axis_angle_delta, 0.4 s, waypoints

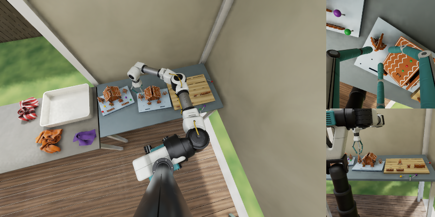R 646 -48 145, 1 2 -100, -22 -98 -2, 42, tips 0 -28 199, 23 13 199, -23 14 199. Base. Camera 29 -27 1188, 33 -14 -93, -40 -92 0

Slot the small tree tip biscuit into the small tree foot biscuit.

position: -3.6 -14.0 1.2; rotation: 0.01 0.03 -1.00 25.6; gripper: 4.2; thumb: 0.0 0.0 0.0; index: 0.0 0.0 0.0; middle: 0.0 0.0 0.0
base: 0.0 0.0 0.0
